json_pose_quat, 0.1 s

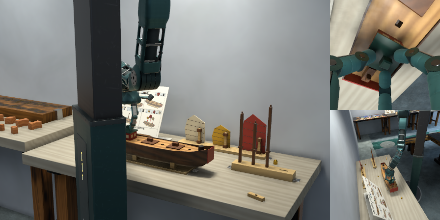R 118 381 885, -5 -5 -100, -80 -59 7, 30, tips 0 -23 152, 20 12 153, -20 11 152. Base. Camera -472 -1278 1377, 40 88 -24, 91 -41 0
{"arm": {"position": [0.118, 0.381, 0.885], "rotation": [0.031, 0.892, -0.450, -0.012], "gripper": 0.030, "thumb": [0.000, -0.023, 0.152], "index": [0.020, 0.012, 0.153], "middle": [-0.020, 0.011, 0.152]}, "base": [0.000, 0.000, 0.000]}

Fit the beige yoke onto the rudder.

{"arm": {"position": [0.121, 0.377, 0.907], "rotation": [0.031, 0.886, -0.463, -0.012], "gripper": 0.036, "thumb": [0.000, -0.027, 0.152], "index": [0.022, 0.013, 0.153], "middle": [-0.023, 0.014, 0.152]}, "base": [0.000, 0.000, 0.001]}
